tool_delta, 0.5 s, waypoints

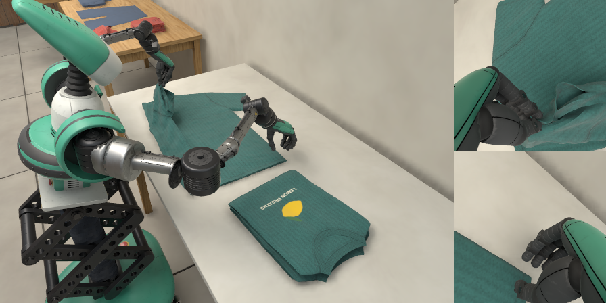R 157 740 1009, 0 100 0, 89 0 46, 25, tips 15 27 125, 21 67 126, 4 67 126, -13 68 121, -27 70 109. L -292 634 1329, -28 95 -15, -84 -32 -45, 0, tips 14 -40 125, 21 -51 126, 4 -51 126, -13 -47 122, -28 -49 109. Base. Camera 793, -2 60 80, 100 4 0

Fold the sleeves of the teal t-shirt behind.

R500500500500500500501t500500500i500500500m500500500r500500500l500500500 L499549518482500500500t505463480i498522490m501510494l500500500 B500500500
